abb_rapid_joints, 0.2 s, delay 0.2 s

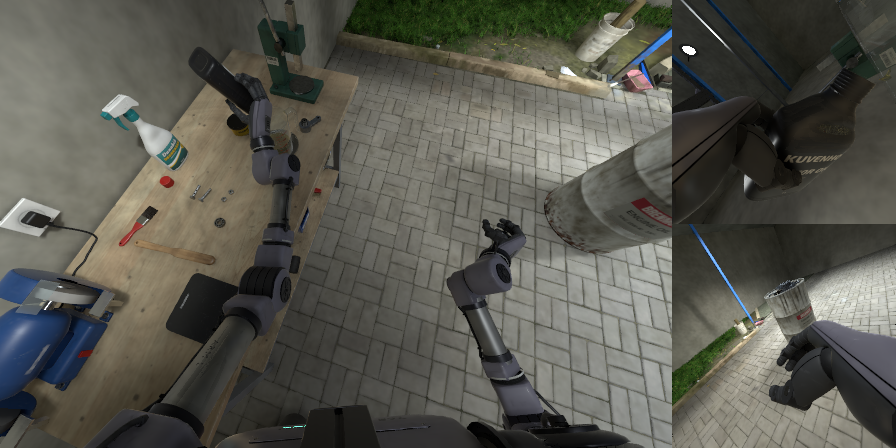R joints -22 27 116 -37 -64 146, 423 -488 1006, 85 -12 -52, -14 -99 0, 30, tips 15 24 124, 22 69 125, 5 69 125, -13 70 122, -33 71 110. L joints 39 -13 59 22 28 -116, 781 219 1187, 63 71 30, -56 69 -45, 50, tips 14 -13 125, 23 -77 126, 5 -78 125, -14 -78 122, -33 -72 110. Torso joints 533. Base. Camera 216 -4 1620, 36 -3 -93, -7 -100 0
T_ROB_R: MoveAbsJ [-21.9,27.0,115.6,-36.8,-64.0,145.7], vmax, fine, tool0;
T_ROB_R: g_MoveTo 30.2;
T_ROB_R: Set_thumb [15.2,23.8,124.3];
T_ROB_R: Set_index [22.4,68.9,125.4];
T_ROB_R: Set_middle [5.0,69.1,124.8];
T_ROB_R: Set_ring [-12.8,69.7,121.5];
T_ROB_R: Set_little [-33.0,70.6,109.7];
T_ROB_L: MoveAbsJ [38.7,-13.1,58.8,22.0,27.8,-116.0], vmax, fine, tool0;
T_ROB_L: g_MoveTo 49.9;
T_ROB_L: Set_thumb [14.1,-12.5,124.5];
T_ROB_L: Set_index [23.2,-77.1,125.6];
T_ROB_L: Set_middle [5.0,-77.6,125.3];
T_ROB_L: Set_ring [-13.5,-77.8,121.9];
T_ROB_L: Set_little [-33.3,-72.0,109.6];
Set_torso [533.2];
Set_base [0.0,0.0,0.0];

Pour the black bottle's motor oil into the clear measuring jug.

T_ROB_R: g_MoveTo 30.3;
T_ROB_R: Set_thumb [15.3,23.1,124.4];
T_ROB_R: Set_index [22.2,68.9,125.4];
T_ROB_R: Set_ring [-12.6,69.3,121.5];
T_ROB_R: Set_little [-32.6,70.8,109.7];
T_ROB_L: MoveAbsJ [38.7,-13.0,58.8,22.0,27.9,-115.8], vmax, fine, tool0;
T_ROB_L: g_MoveTo 35.0;
T_ROB_L: Set_thumb [16.6,-41.6,118.6];
T_ROB_L: Set_index [22.3,-61.6,122.7];
T_ROB_L: Set_middle [5.0,-68.9,123.3];
T_ROB_L: Set_ring [-13.6,-73.6,120.8];
T_ROB_L: Set_little [-33.0,-72.4,109.6];
Set_base [0.1,0.0,0.0];
